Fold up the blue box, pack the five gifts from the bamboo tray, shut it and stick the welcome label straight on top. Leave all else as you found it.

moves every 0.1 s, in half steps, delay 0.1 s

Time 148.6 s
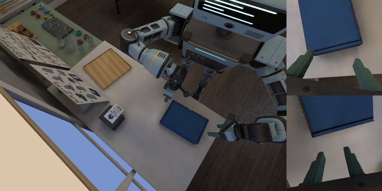C566 R525693333487597479447476418038e474632395 L599693283460590515574522564080e691668296

R374502519479504516500e454510610 L545490492513450482500
R369512505473506521500e465516602 L545490492513448482500
R370518494467506524500 L546490494511448483500
R373524486464508526500 L546492494511448483500
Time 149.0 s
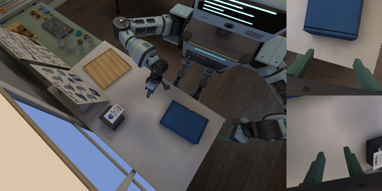C566 R500694335475590464449456426038e465637418 L608690282466594510549509587080e696664298

R371526482462508527500 L542492494512452485500
R371526482462508527500 L527494495508470489500
R381524484466506525500
R429514490479504516500e499514528
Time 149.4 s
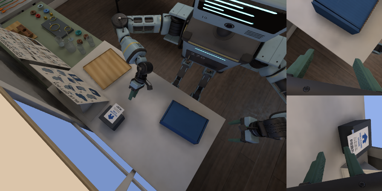C566 R469700331455568442458427446038e464646433 L615689281473596507523500597080e699662299

R476506497492502506500
hold
hold
hold
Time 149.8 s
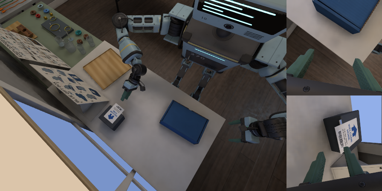C566 R466701331453565440460424449038e464646434 L615689281473596507523500597080e699662299

R499500498
R490506485
R473516462
R464524453500498500500
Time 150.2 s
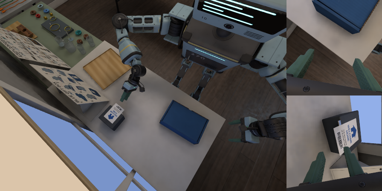C566 R463702327452565440460424449038e464646430 L615689281473596507524500597080e699662299

R470520459
R477514469
R480512474 L501500502
R486510482
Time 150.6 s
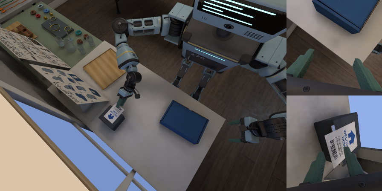C566 R457706319453565440460424449038e464648424 L615689281473596507524500597080e699662299

R494504492
hold
hold
R500500500500500500462
R500500500
